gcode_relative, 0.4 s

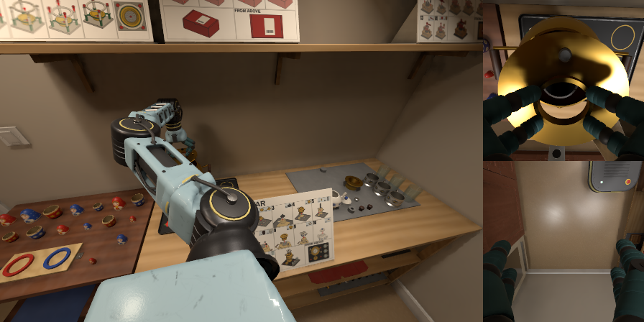R 329 -477 1268, 0 0 -100, 0 100 0, 112, tips 19 -66 131, 19 66 131, -19 66 131, -19 -66 131. L -77 751 1102, 0 -2 -100, 100 1 0, 41, tips 19 29 113, 19 -29 114, -19 -29 114, -19 29 114. Base. Head 78 36. Camera 67 87 1519, 17 79 -59, 98 -21 0

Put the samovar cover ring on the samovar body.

T1 G91 G1 X-0.1 Y0.3 Z0.1
T2 G91 G1 X-6.9 Y2.5 Z-6.8 A0.0 B0.0 C0.0 S26.4
